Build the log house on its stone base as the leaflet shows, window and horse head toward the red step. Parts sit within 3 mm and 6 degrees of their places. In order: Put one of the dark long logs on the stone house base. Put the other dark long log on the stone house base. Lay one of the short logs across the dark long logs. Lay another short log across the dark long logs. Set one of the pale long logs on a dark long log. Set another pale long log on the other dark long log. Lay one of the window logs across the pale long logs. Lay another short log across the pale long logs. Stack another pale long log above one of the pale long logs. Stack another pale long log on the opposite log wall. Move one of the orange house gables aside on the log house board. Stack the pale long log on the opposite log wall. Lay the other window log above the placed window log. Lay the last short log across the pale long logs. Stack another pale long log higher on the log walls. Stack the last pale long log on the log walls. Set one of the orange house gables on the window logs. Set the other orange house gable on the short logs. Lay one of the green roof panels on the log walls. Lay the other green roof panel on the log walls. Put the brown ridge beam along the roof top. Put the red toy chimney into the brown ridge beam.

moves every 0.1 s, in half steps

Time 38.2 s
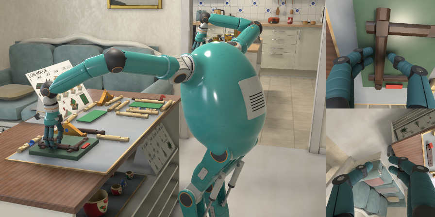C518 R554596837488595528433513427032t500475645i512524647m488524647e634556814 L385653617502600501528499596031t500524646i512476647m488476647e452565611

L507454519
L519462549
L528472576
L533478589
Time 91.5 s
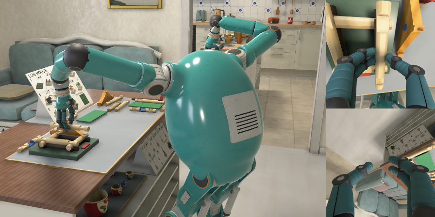C518 R566596776494595530420513442032t500475645i512524647m488524647e639556737 L393642639504599513529486595017t500518645i512484646m488484647e425555572

L500524500501498498500
L500526500
L500522500
L500518500
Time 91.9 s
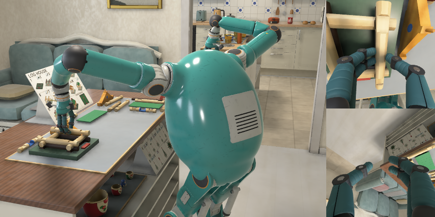C518 R566596776494595530420513442032t500475645i512524647m488524647e639556737 L393648639505599513528486595017t500518645i512484646m488484647e423557573

L500514500
L500510500
L500506500
hold
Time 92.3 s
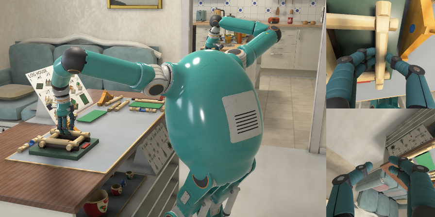C518 R566596776494595530420513442032t500475645i512524647m488524647e639556737 L393650639505599513528486595017t500518645i512484646m488484647e423558573

L500502500
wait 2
Lt500492498i500506499m500507498
Lt500497499i500502499m500502499
Lt500501500i500499500m500499500
Lt500502500i500498500m500498500
Lt500503500i500497500m500497500
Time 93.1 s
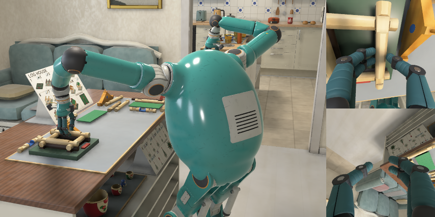C518 R566596776494595530420513442032t500475645i512524647m488524647e639556737 L393650639505599513528486595021t500520645i512482647m488482647e423558573

Lt500504500i500496500m500496500
Lt500505500i500495500m500495500
Lt500503500
hold
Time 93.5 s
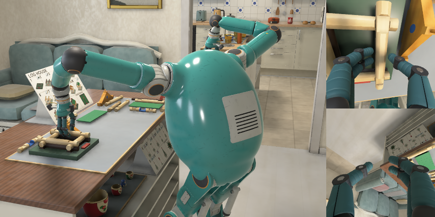C518 R566596776494595530420513442032t500475645i512524647m488524647e639556737 L393650639505599513528486595030t500524645i512477647m488477647e423558573

hold
L500498500
L500490500
L500478500
L498462499500498500500
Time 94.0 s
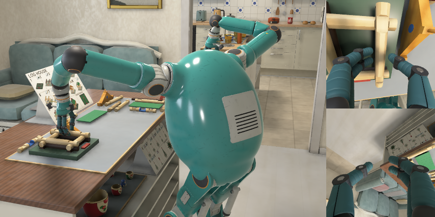C518 R566596776494595530420513442032t500475645i512524647m488524647e639556737 L393648639505599513528486595030t500524645i512477647m488477647e423557573

L492450498500494500500
L480456495498482499500
L470470492497470496500
L466484492495464496500
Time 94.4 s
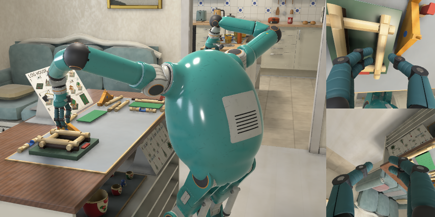C518 R566596776494595530420513442032t500475645i512524647m488524647e639556737 L389639638504599513516487598030t500524645i512477647m488477647e425554572

L463490493495462496500
L461492492495460496500
L462494491495462496500
L462498491495462497500
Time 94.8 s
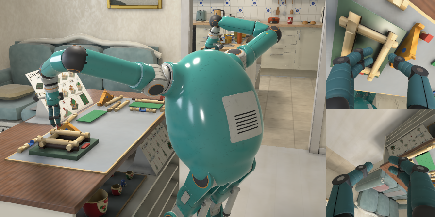C518 R566596776494595530420513442032t500475645i512524647m488524647e639556737 L381637637504599511487490599030t500524645i512477647m488477647e423557574

L462500491495462497500
L462502491495462497500
L462502491496462498500
L461504492496462500500
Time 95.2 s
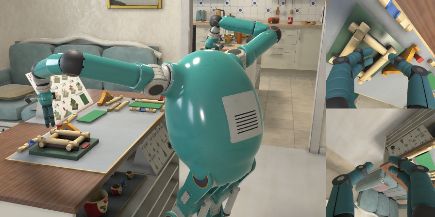C518 R566596776494595530420513442032t500475645i512524647m488524647e639556737 L373637634503600508459494591030t500524645i512477647m488477647e420561576

L462504491496462500500
L464506492496462498500
L462508491496462498500
L461510492496462500500
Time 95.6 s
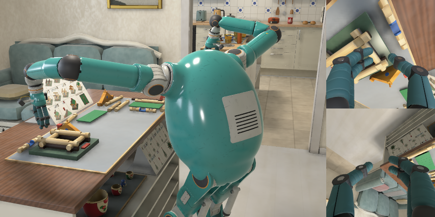C518 R566596776494595530420513442032t500475645i512524647m488524647e639556737 L365638632502600506434497575030t500524645i512477647m488477647e417566579

L461512492496462500500
L461514492496462500500e487518523
L462516491496462500500
L463520493497462501500
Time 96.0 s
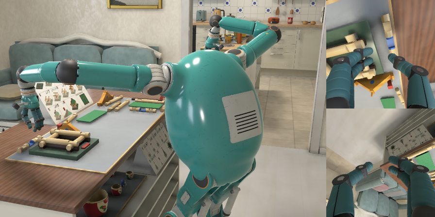C518 R566596776494595530420513442032t500475645i512524647m488524647e639556737 L356641630501600503415499553030t500524645i512477647m488477647e414571584

L464526492496462500500
L467530491496466500500
L472534493497472501500
L482536496499482502500
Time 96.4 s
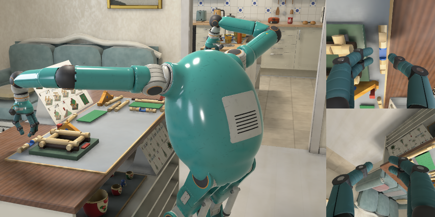C518 R566596776494595530420513442032t500475645i512524647m488524647e639556737 L349647629501600501405500531030t500524645i512477647m488477647e411577589

L490534497499490502500
L496520500
L497506501
hold
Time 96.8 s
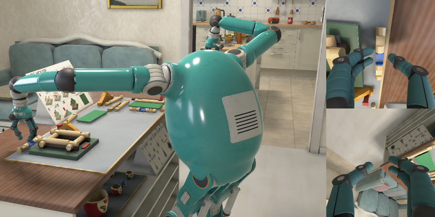C518 R566596776494595530420513442032t500475645i512524647m488524647e639556737 L348652628500600500404500526030t500524645i512477647m488477647e411579590

L500500500500500500500
L501502498
L502514496
L501526494497500501500
L502534496
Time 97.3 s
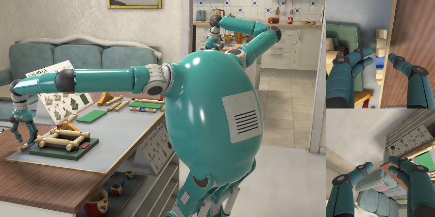C518 R566596776494595530420513442032t500475645i512524647m488524647e639556737 L348656627500600499403500526030t500524645i512477647m488477647e411580590

L501532498
L500524500
L500516500
hold
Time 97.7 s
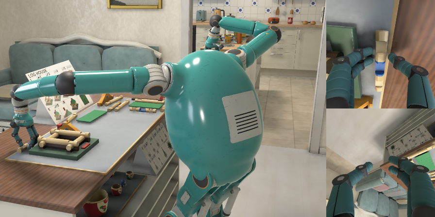C518 R566596776494595530420513442032t500475645i512524647m488524647e639556737 L348661627500600499403500526030t500524645i512477647m488477647e410583591

hold
L500500500
hold
Lt500496500i500504500m500505500
Lt500495500i500505500
Lt500495500i500505500m500506500
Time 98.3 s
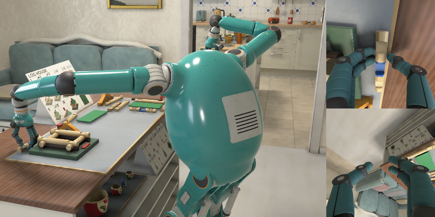C518 R566596776494595530420513442032t500475645i512524647m488524647e639556737 L348661627500600499403500526023t500521645i512480647m488481647e410583591

Lt500495500i500505500m500506500
Lt500495500i500505500m500506500
Lt500500499i500505500m500501500
Lt500497499i500502499m500503499
